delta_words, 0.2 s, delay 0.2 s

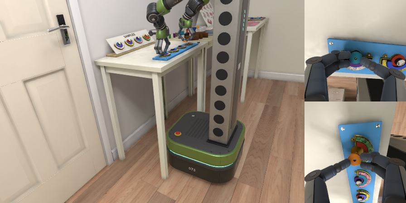R 208 250 1427, 0 100 -1, 84 0 -55, 19, tips 0 -18 129, 12 18 131, -12 18 131. L 42 265 1172, 0 100 1, 56 -1 83, 19, tips 0 18 130, 12 -18 131, -12 -18 131. Base. Camera 1087, -4 44 90, 100 9 0

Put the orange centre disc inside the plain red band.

R right 11 down 6 away 6 cw 1 tipright 1 close 15t500510495i500492496m500492496 L right 0 tipaway 0 close 15t500489494i500508496m500509496 B500500500
